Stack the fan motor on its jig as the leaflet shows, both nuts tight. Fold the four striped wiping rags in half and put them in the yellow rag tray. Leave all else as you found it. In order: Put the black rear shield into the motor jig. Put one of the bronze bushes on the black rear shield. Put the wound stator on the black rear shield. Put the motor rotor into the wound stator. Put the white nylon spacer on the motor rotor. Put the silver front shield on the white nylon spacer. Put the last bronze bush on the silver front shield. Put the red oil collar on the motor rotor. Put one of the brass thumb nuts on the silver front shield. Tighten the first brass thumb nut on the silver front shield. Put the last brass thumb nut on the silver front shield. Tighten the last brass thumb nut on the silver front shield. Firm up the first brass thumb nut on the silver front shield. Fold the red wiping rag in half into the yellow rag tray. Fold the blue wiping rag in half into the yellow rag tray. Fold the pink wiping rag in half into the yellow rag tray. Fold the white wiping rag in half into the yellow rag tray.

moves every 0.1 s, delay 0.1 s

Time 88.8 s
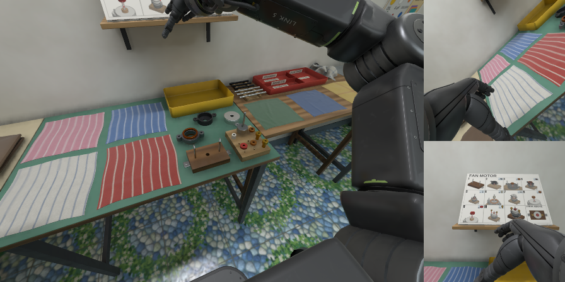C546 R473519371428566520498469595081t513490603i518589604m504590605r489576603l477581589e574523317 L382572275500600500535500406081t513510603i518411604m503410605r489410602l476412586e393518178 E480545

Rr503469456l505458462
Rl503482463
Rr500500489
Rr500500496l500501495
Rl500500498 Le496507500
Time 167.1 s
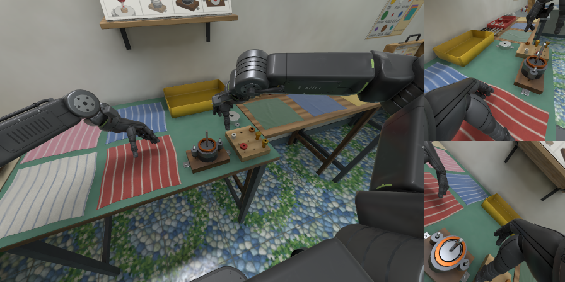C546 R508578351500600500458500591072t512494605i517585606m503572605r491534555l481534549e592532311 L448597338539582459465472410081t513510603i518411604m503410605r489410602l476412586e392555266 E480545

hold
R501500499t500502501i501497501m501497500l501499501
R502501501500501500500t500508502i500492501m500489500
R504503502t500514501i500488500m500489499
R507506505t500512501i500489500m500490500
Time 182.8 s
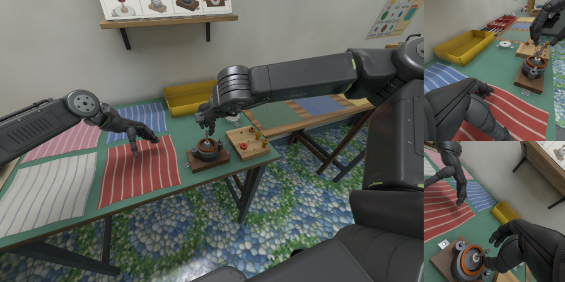C546 R497580343498600503453497588026t512520605i520558605m505559605r492534555l482533550e585529314 L448597338539582459465472410081t513510603i518411604m503410605r489410602l476412586e393555266 E480545

R513492525498510499500
R514495527498511499500
R513497523499510499500
R510497518499508499500
R506498511
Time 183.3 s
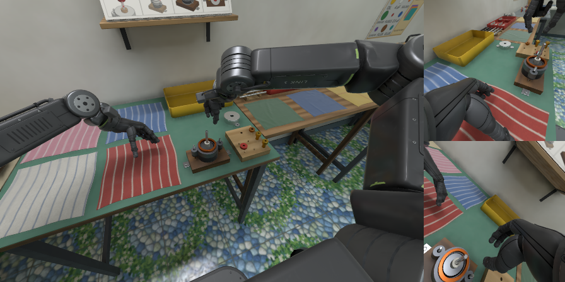C546 R501577351500600500463500593026t512520605i520558605m505559605r492534555l482533550e585528314 L448597338539582459465472410081t513510603i518411604m503410605r489410602l476412586e393555266 E480545

hold
hold
hold
hold
R502501503501503500500t500497500i500503500m500502500
R504502508501506500500t500492500i500508500m500508500
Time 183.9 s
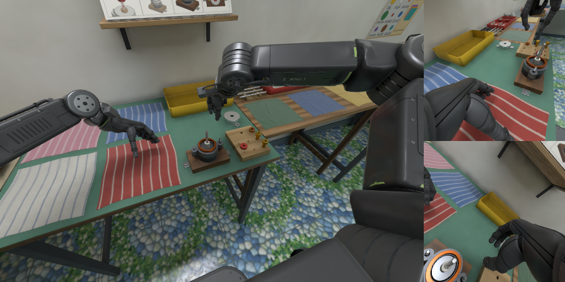C546 R503576355500600500468500595026t512520605i520558605m505559605r492534555l482533550e585528314 L448597338539582459465472410081t513510603i518411604m503410605r489410602l476412586e392555266 E480545

R507504515501509500500t500486500i500514500m500513500
R509506520500512500500t500483500i500517500m500517500
R511507524500514500500t500481500i500518500m500518500e492500504
R512508525500515500500t500482498i500515499m500518500
R512507526501516500500t500487498i500510499m500513500
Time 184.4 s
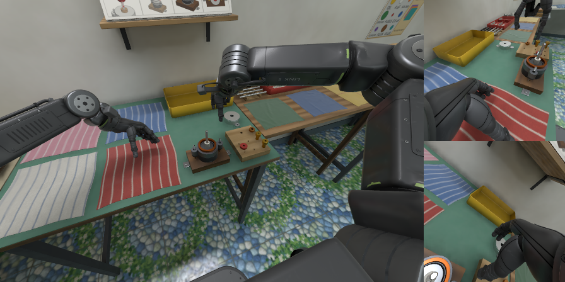C546 R506578362500600500481500598068t512499605i520580606m505580605r492534555l482533550e584528315 L448597338539583459465472410081t513510603i518411604m503410605r489410602l476412586e392555266 E480545

R512507526501516500500i500507499
R512508526501516500500
R512508526500515500500
R512508525500515500500e486498506
R512508525501515500500e484494505
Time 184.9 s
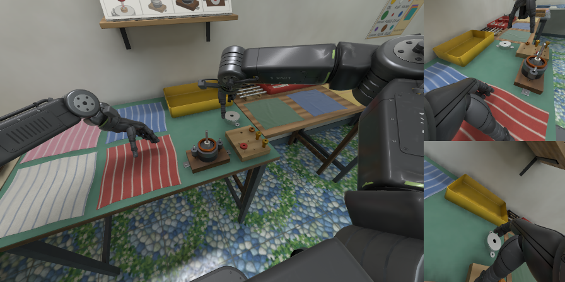C546 R511581372500600499502501600081t512489603i520588605m505589605r492534555l482533550e580529317 L448596338539583459465472410081t513510603i518411604m503410605r489410602l476412586e392555266 E480545

R511508525501516500500e482494506
R512507526501516500500
R512507526501516500500
R512507526501516500500
R512508526501516500500
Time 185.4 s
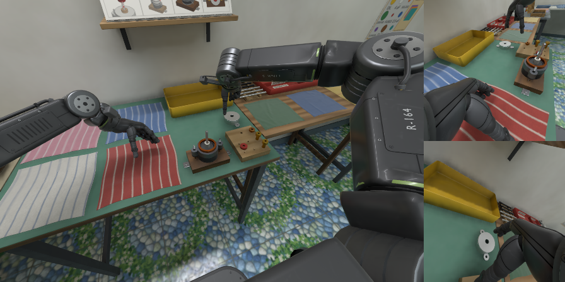C546 R515585383500600500523500597081t512489603i520588605m505590605r492534555l482533550e575528319 L448597338539583459465472410081t513510603i518411604m503410605r489410602l476412586e393555265 E480545

R512508526501515500500
R512510525500515500500
R512513524500514499500
R510518522500513499500
R510523519501511499500
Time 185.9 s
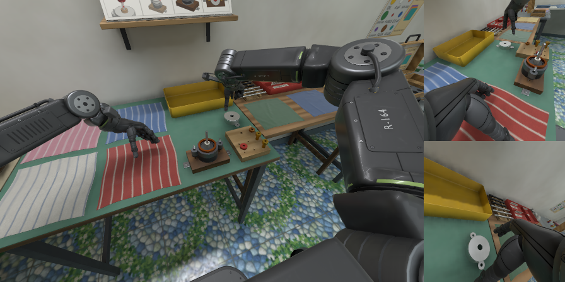C546 R520589393500600499542501591081t512489603i520588605m505590605r492534555l482533550e568531322 L448597338539583459465472410081t513510603i518411604m503410605r489410602l476412586e392555265 E480545

R509526517501510500500
R509527515501509500500
R507523512501507500500
R505518509501505500500
R503511505501503500500
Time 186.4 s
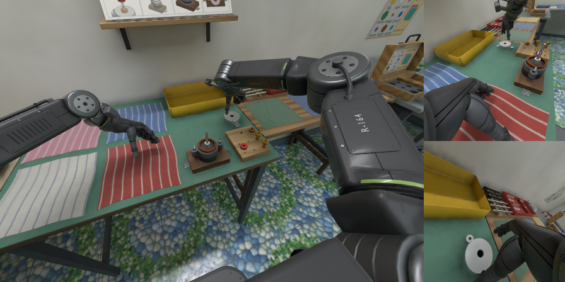C546 R523598399500600499552501585081t512489603i520588605m505590605r492534555l482533550e562537325 L448597338539583459465472410081t513510603i518411604m503410605r489410602l476412586e392555265 E480545

hold
hold
hold
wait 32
R501502499
R501506499
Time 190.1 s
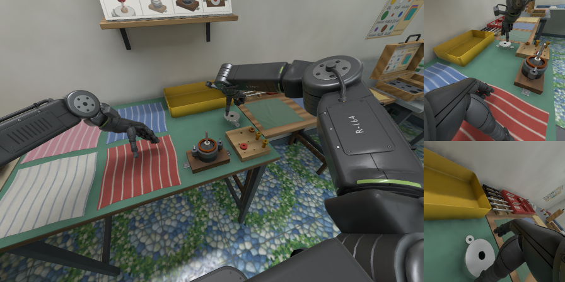C546 R524601401500600500555500584081t512489603i520588605m505590605r492534555l482533550e561539325 L448597338539582459465472410081t513510603i518411604m503410605r489410602l476412586e393555265 E480545

R501510499
R501514499
R501515499
R501517498
R501517498
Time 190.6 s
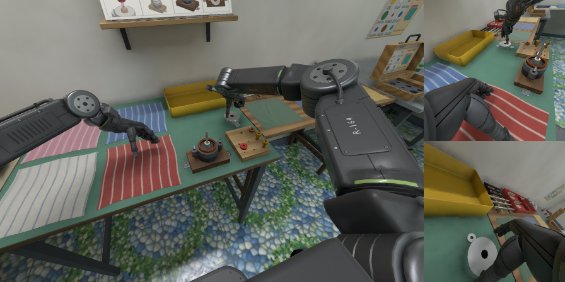C546 R524605401500600500555500584081t512489603i520588605m505590605r492534555l482533550e561541326 L448597338539582459465472410081t513510603i518411604m503410605r489410602l476412586e393555265 E480545

R500517498
R500514499
R500511499
hold
hold
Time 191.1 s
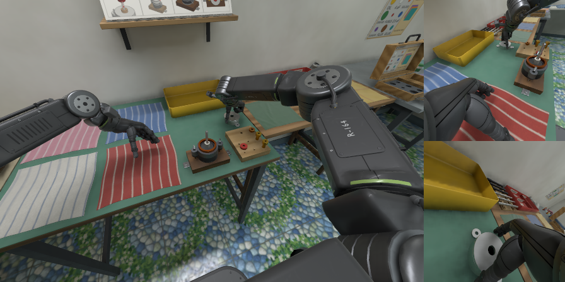C546 R524612401500600500555500584081t512489603i520588605m505590605r492534555l482533550e560544326 L448597338539582459465472410081t513510603i518411604m503410605r489410602l476412586e393555265 E480545

hold
hold
Rt500502501i500499500
Rt500510502i500495501m500495500
Ri500495500
Ri500500499m500495500
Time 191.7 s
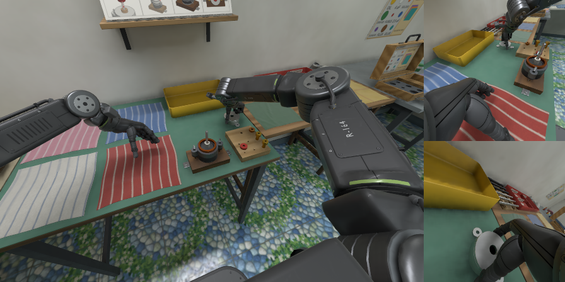C546 R524612401500600500555500584081t512491604i520584606m505589605r492534555l482533550e560545326 L448597338539582459465472410081t513510603i518411604m503410605r489410602l476412586e392555265 E480545

Rt500499500i500505499m500495500
Rm500495500
Rm500495500
Rm500495500
Rm500495500
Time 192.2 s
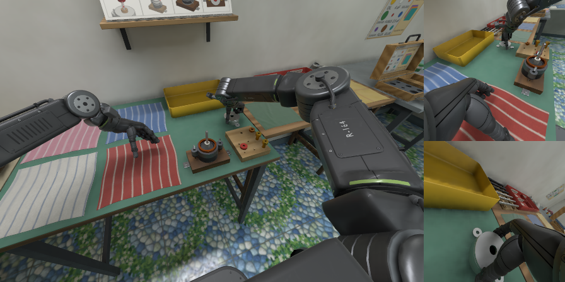C546 R524612401500600500555500584075t512494605i520586605m505579605r492534555l482533550e560545326 L448597338539582459465472410081t513510603i518411604m503410605r489410602l476412586e392555265 E480545

Rt500502501i500501500m500499500
Rt500509502i500497501m500496500r500500499l500500499
Rt501517502i500494502m500493500r500500497l500500498
Rt501520502i500492502m500491500
Rm500490499l501500498
Rt499515501i499495501m500488499r500500498l501500498
Ri499495501r500500498
Rr500500498l500500498
hold
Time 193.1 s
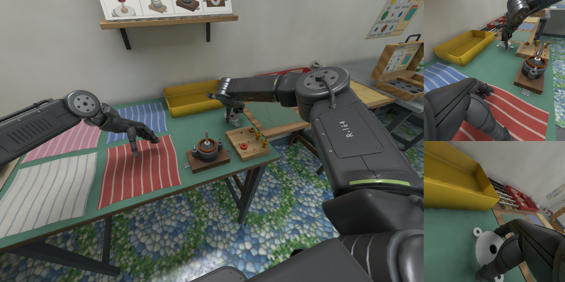C546 R524612401500600500555500584069t513499606i520581607m505579605r492534551l483533546e560545326 L448597338539582459465472410081t513510603i518411604m503410605r489410602l476412586e393555265 E480545

Rr499500498l500500498
hold
R500495499
R501488499r500501498l500501499
R500477499
R500466498
R499461495500498500500
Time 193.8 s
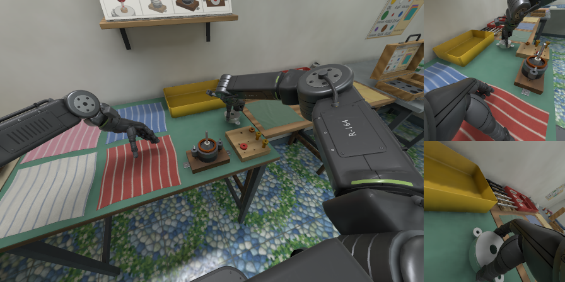C546 R524609401500600500555500584069t513499606i520581607m504579605r492535548l482534544e561543326 L448597338539582459465472410081t513510603i518411604m503410605r489410602l476412586e392555265 E480545

R497459490500494500500
R494463484500489500500
R491467479500484500500
R490471476500481500500e520481490
R488472474499480500500
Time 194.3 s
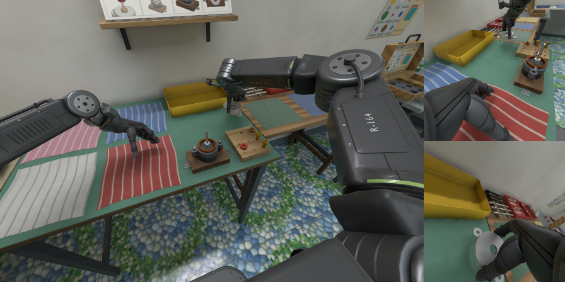C546 R522595397500600501544499590069t513499606i520581607m504579605r492535548l482534544e566536324 L448597338539582459465472410081t513510603i518411604m503410605r489410602l476412586e392555265 E480545

R488473473499480500500
R488474473499479500500
R488474473500479500500
R488474473500479500500
R488474472500479500500
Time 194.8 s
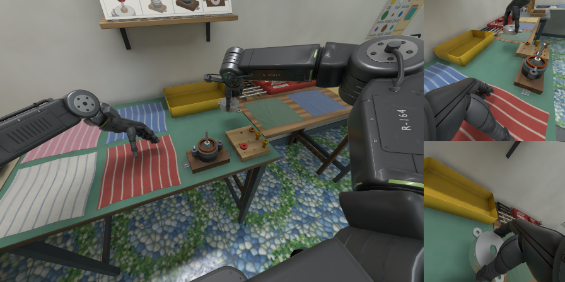C546 R518585387500600500519500598069t513499606i520581607m504579605r492535548l482534544e574530319 L448597338539582459465472410081t513510603i518411604m503410605r489410602l476412586e392555265 E480545

R488474472500479500500
R488478471499479500500t498515501m501488499r500501499l500501499
R487482470499479500500
R486487469499479500500
R485491468500479500500
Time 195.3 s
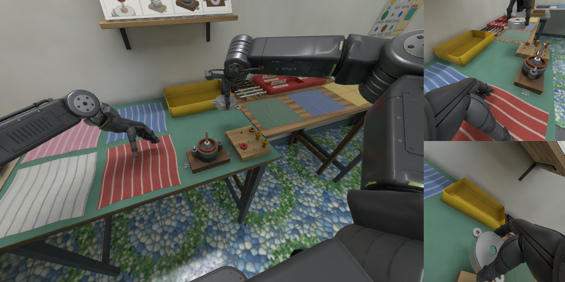C546 R513576376500600500491500600069t511499605i520581607m505579605r492535547l482535543e581527315 L448597338539582459465472410081t513510603i518411604m503410605r489410602l476412586e392555265 E480545

R484493467500479501500
R484494467500480500500t501515501r500501500
R484495466499480500500
R484495466499479500500e506497495
R485495466499479500500
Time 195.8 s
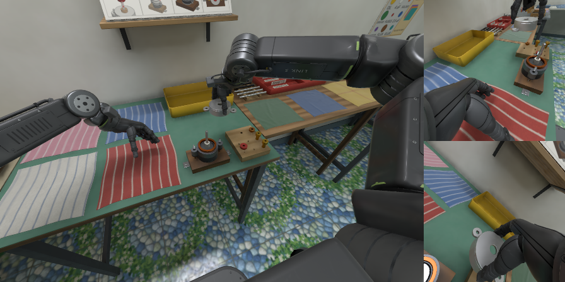C546 R507574365500600501466499594069t511499605i520581607m505579605r492536547l482535543e586527313 L448597338539582459465472410081t513510603i518411604m503410605r489410602l476412586e392555266 E480545

R485495467500479500500
R485495467500479500500
R484496466500479500500
R484498465499480500500
R484502464499480500500
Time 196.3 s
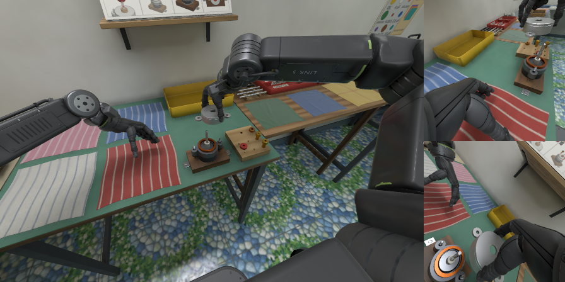C546 R501573351501600501439500580069t512499605i520581607m505579605r492536547l482535543e588526311 L448597338539582459465472410081t513510603i518411604m503410605r489410602l476412586e392555266 E480545

R487507470499484500500
R491512479
R495513488
R498512495500498500500t501514502
R499512497
